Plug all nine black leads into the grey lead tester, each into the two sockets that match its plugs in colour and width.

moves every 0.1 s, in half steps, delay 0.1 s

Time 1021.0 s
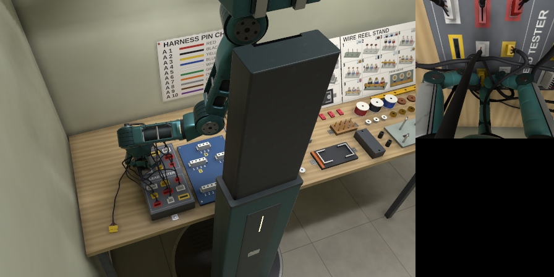C548 R438776460501600500484500401008t500481637i507504636m491505634e498702448

R505530493498502500500
hold
hold
R507524495498500500500
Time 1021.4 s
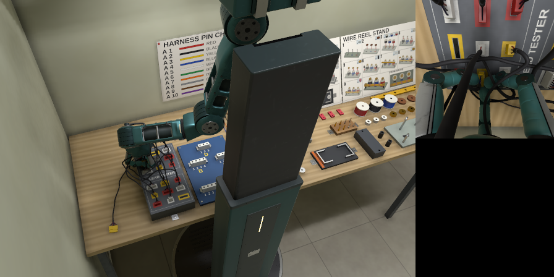C548 R438776460500600499483500401008t500481637i507504635m492505634e498702449

R507518497
R506512499496502501500
R506508501
R506506503496500501500
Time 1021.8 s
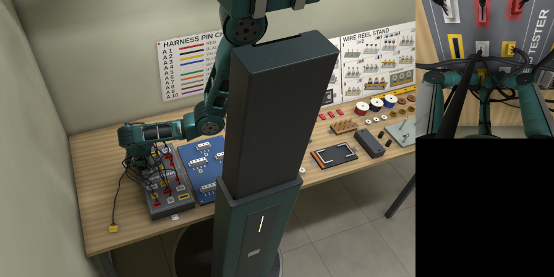C548 R438776460500600498483498401008t500481637i507504636m492505634e499702449

R505504505494500501500
R506504503496500501500
R506504503
hold
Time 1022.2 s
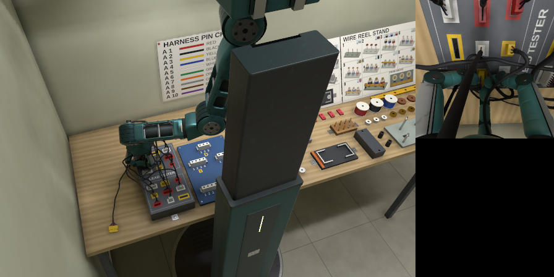C548 R438776460499600496483496401007t500481637i507504636m492505635e500702449

hold
R500500502500500500500
hold
hold
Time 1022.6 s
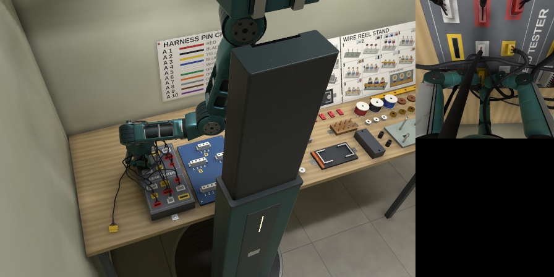C548 R438776460499600496483496401007t500481637i507504636m492505635e500702449

hold
R500500500
hold
hold
Rt500517489i481489483
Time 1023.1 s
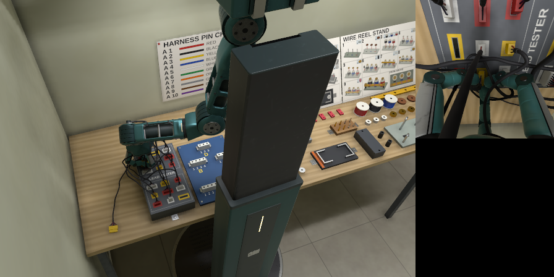C548 R438776460499600496483496401007t500481637i507504636m492504635e500702449

Ri482490483
R504504503t500513492i488493489m510494491
R505506505496500499500t500506496i500500496m499500497
R507506505496500501500t500501499i508505500m493504501
R507504505i509505500m492505502
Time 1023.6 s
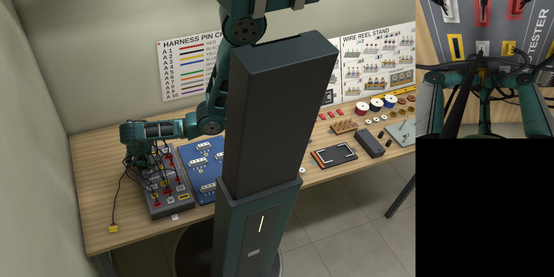C548 R438776461498600495483495402008t500482637i508505636m491505634e500702449

R505504505496500501500i508505501m492504502
R503502505493500503500m496502501
R501502504493500505500i501501500m499500500
R501504504495500505500t500498501
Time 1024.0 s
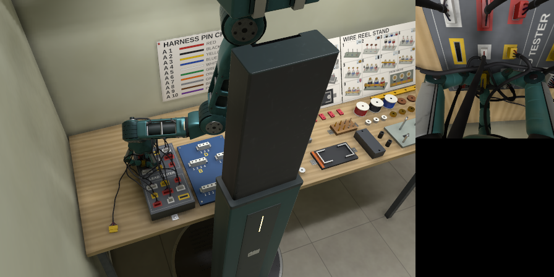C548 R439776462496600492483492402020t500484635i516509636m483510636e502703450

Rt500497502i499499500m501499500
hold
R500502502498500500500
Rt500496503i499500501
R500504502
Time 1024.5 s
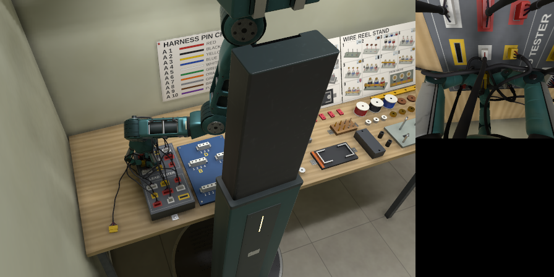C548 R439776462495599491483490402018t500484635i515509636m484509636e504703450

R502504502496500497500t500496503
R501504504492500497500t500496503
hold
Rt500496503
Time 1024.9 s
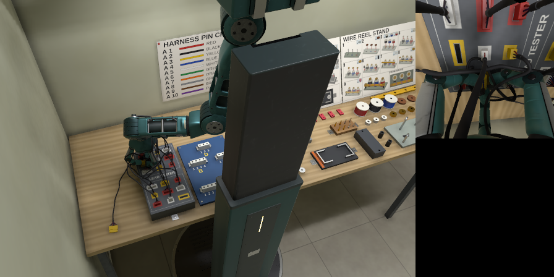C548 R439776462496599488483488402018t500483636i515509637m484509636e503703450

hold
Ri500500499
Rt500501502i496498499m503498500
Rt500504501i495497500m504498500
Rt500504501m504497500
Rt500498501i496497500m499500500
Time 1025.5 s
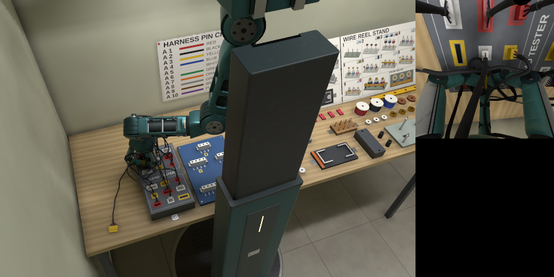C548 R439776462496599488483488402013t500486636i512507637m486508637e503703450

Rt500502499i495497497m505497497
Rt500508494i488493490m512493491
Rt500513491i483490484m518489485
Rt500514490i481489482m519489484
hold
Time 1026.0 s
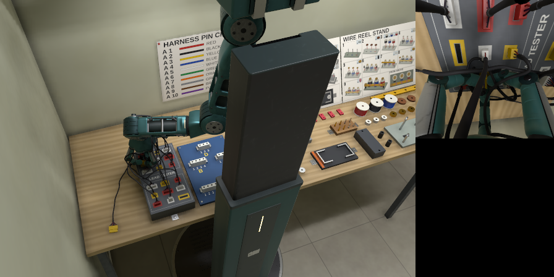C548 R439776462496599488483488402011t500486636i511507637m487507636e503703450

hold
hold
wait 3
R502504500504498499500
R502506498509498498500
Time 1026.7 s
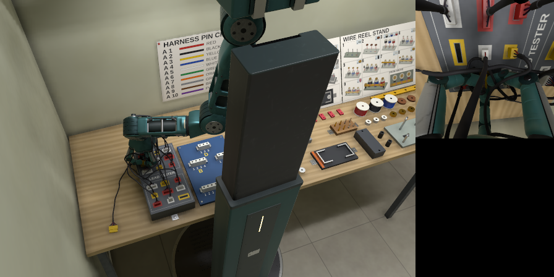C548 R439776462496599488483488402011t500486636i511507637m488507636e503703450

R503508496511500496500
R503508494513500496500
R505510493513498496500
R505512493511498498500
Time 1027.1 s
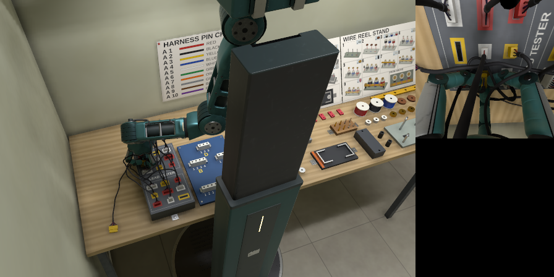C548 R439776462498600497483497402010t500486636i511506637m489506635e501702449

R505512495507500497500
R505512495
hold
hold
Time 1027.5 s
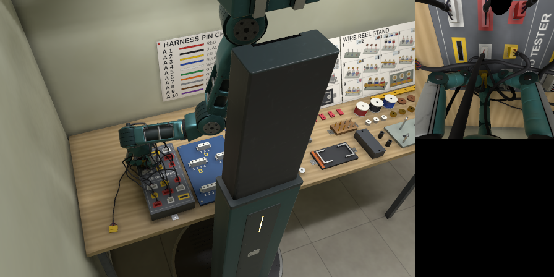C548 R439776462500600502483502401010t500486637i511506637m489506635e499702449

R505516495
R505518493502500498500
R505522493
R504524491502502498500
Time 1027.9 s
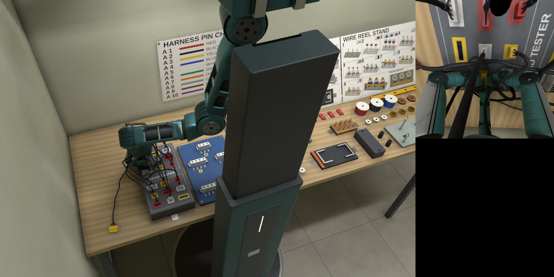C548 R439776462501600502484502401010t500486636i511506637m489506635e499702449

R504526491502502498500
R506530491
R506530491
R506532491
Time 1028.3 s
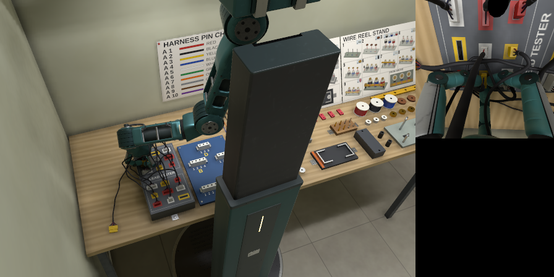C548 R439776462502600502484503401010t500486636i511506636m489506634e497701448

hold
hold
R506526491
R505520493500502500500
R505514495
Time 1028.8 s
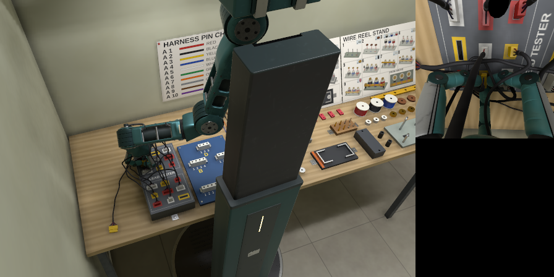C548 R439776462502600502484502401010t500486636i511506636m489506634e497702448

R505508497500500502500
R505506497499500504500
R504504499
R504502499
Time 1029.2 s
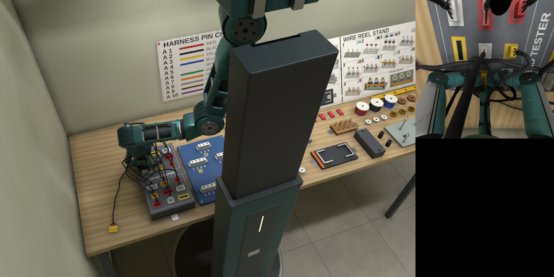C548 R439776462501600501483501401009t500486636i511506637m489506634e499702449

R504504499500500500500
hold
R504504499
R500500500
hold
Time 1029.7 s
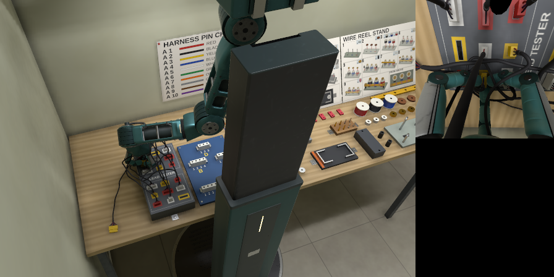C548 R439776462501600500483501401009t500486637i511506637m490506634e499702449

hold
hold
R504502501t500515489i481489483m516491487
R506502499498500500500t500512491i485491487m512493490
Rt500504496i494497494m504498497
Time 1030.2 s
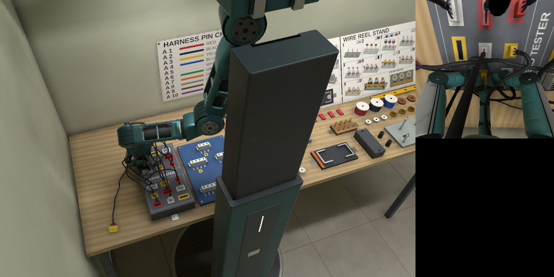C548 R439776462501600500483501401009t500486637i511506637m490506635e499702449

R506502501498500500500t500498499i503502499m496502501
R506500501t500496500i505503500m494503502
R504498501498500500500m494503502
Rt500496501m496503502
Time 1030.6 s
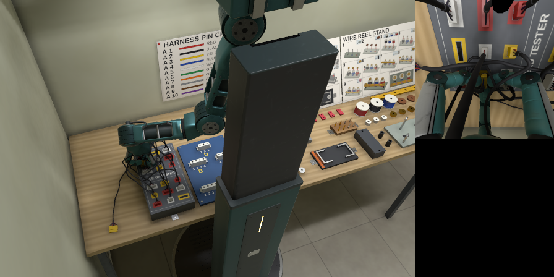C548 R439776462501600499483499401014t500484636i513507636m487508635e499702449

R500500502m499501501
hold
hold
Rt500499501m501499499
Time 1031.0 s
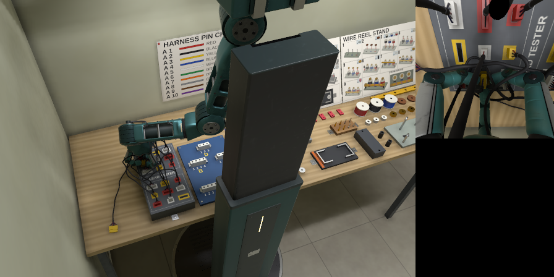C548 R439776462501600499483499402021t500482636i516509637m484509637e500702449

R500498502502498500500
R500494502504496501500
R499490504510492500500t500499501
R501490504516488501500
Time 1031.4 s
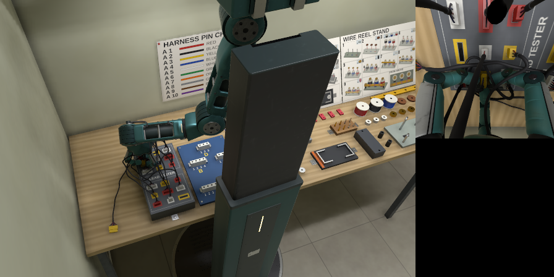C548 R439775462501600500484500401020t500481636i516509637m484509636e500702449

R501490504520484500500t500500501
R501492506525480498500
R501494506525480496500t500501500i499500500
R500496502515488497500
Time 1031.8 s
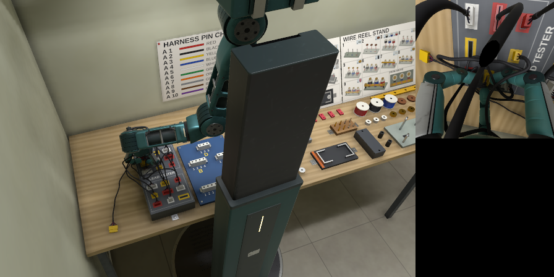C548 R439773464500599515495515401020t500481638i516509637m485509636e501702448

Rt500501499
R500500502500498500500
R502500502
Rt500501499i500500499
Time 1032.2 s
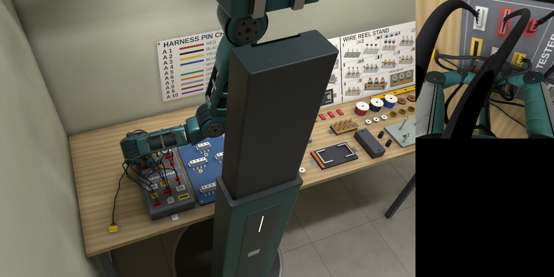C548 R439773464501598522501522402019t500482637i515509637m485509636e501702447

hold
Rt500501499
Rt500502499i499499500m502499500
R500500500502496500500t500504498i496498498m504498498
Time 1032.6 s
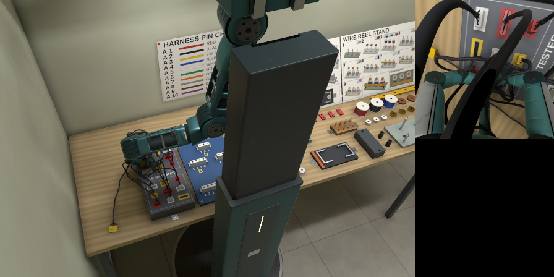C548 R439773464501598522501522402019t500482637i515509636m485509636e502702447

R500500498506494501500t500507495i491495494m509495494
R503500496508492501500t500509494i489494492m511494492
R500500498506492501500t500505497i492495495m506496496
Rt500496503i502501503m495503505
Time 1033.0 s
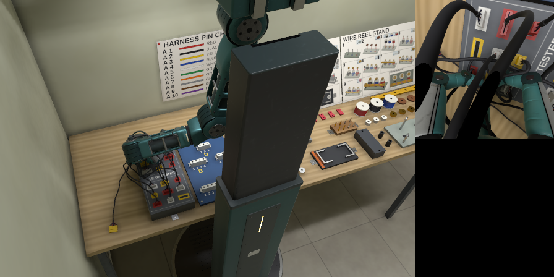C548 R440772464499596526505526404006t500489633i511507634m491505631e502702447

Rt500494504i503502503m493504506
R500502502i504502504m492505507
Rt500497502m495503504
Rt500498501
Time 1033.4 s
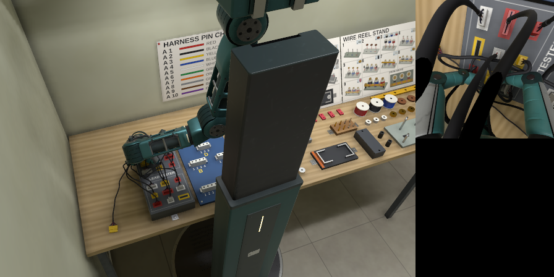C548 R439772464499596527506527404017t500483637i514508637m485509637e502703447

hold
R502502500502502500500t500501499i501500500
R504504501504502501500t500502499m499501501
Rt500502499i500500499
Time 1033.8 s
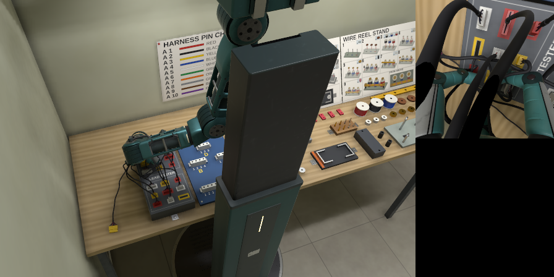C548 R439772464499596528505528404019t500482638i515509638m484509638e502702446

Rm500500501
hold
Rm501500501
hold
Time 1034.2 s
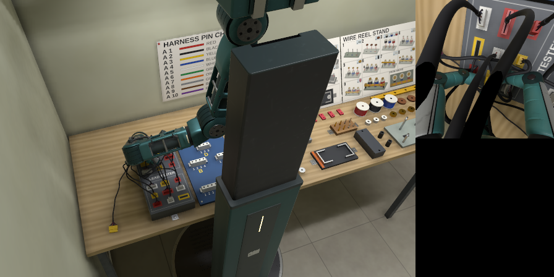C548 R439772464498596528505528404018t500484637i514508637m484509637e502702446

Rm501499500
Ri500500499
R502500502
Rm501499500
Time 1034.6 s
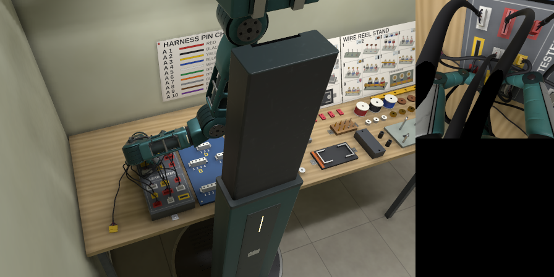C548 R439772464498596528505528404017t500484637i514508636m485509637e502702446

R500500502m502499500
R500502502
R500504502i499500500
R502506502
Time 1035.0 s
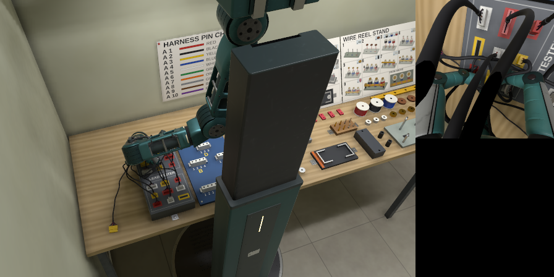C548 R439772464499596528505528404016t500484637i514508636m486508637e502702446

R502506502t500501499i499500501m501499500
R504506503
R504506503
hold
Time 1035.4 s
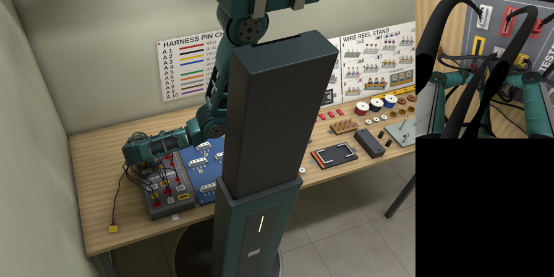C548 R439773464498596528505528404015t500484636i514508636m486508636e501702446

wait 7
Rm500500501
hold
hold
hold
Ri501500500
hold
hold
hold
Ri500500501
hold
hold
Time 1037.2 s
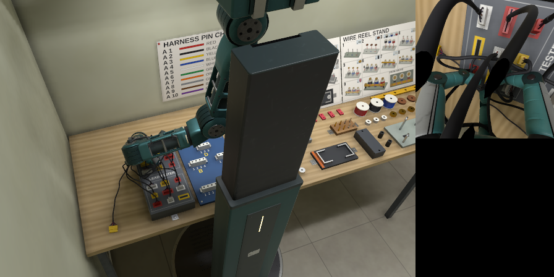C548 R439773464498596528505528404015t500484636i514508636m486508636e501702446

hold
Rm500500502
hold
hold
hold
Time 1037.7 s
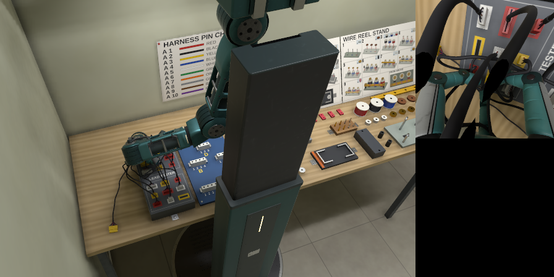C548 R439773464498596528505528404015t500484636i514508637m486508636e501702446

Rm499500501
Rt500500501
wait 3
Rt500500499i501501500
hold
hold
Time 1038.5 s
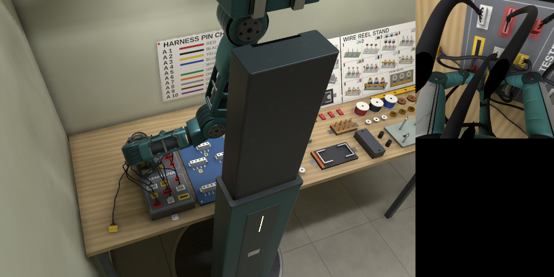C548 R439773464498596528505528404016t500484637i514508636m486508636e501702446

hold
Ri501500501
hold
R504506501
R504508501
R504510499m499500502
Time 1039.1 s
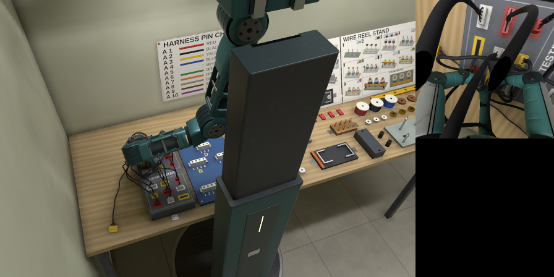C548 R439773464498596528505528404016t500484636i514508636m486508636e501702446

R506510499
R506510499
R506512499
hold
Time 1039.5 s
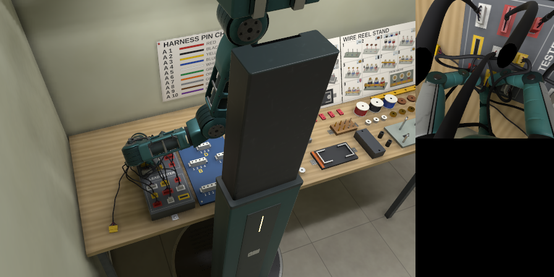C548 R439773463498596528505528404016t500484636i514508636m486508636e501702446

Ri501501502
Ri501501503
hold
hold
R508512503
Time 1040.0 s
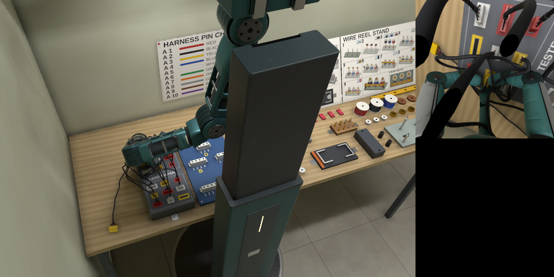C548 R439773463498596528505528404015t500484636i513508636m486508636e501702446

R508514503i502501503m500500502
R508518503
R507520505
R509520506i502501504
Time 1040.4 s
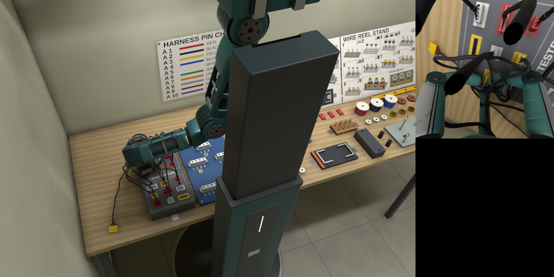C548 R439774462498596528505528404015t500484636i513508636m487508636e501702446

R509518506m499500503
R509520504m499501504
R509522504
R509524504i503502504
